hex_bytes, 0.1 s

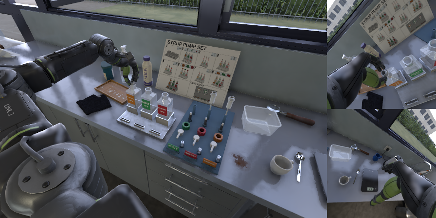R 492 205 208, 0 100 0, 74 0 67, 96, tips 15 -12 123, 21 106 124, 4 106 125, -13 107 122, -28 104 102. L -147 389 646, 1 100 3, -46 3 -89, 21, tips 15 -29 124, 24 -65 125, 6 -65 125, -10 -42 58, -22 -41 52. Base. Head 48 41. Camera 577, 0 66 76, 100 0 0

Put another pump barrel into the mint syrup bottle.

8008008008008008000008008008008008008008008008008008008008008008007FF7FC79A800800800BE48008008008008008008008008008017F2820800800800800800800800800
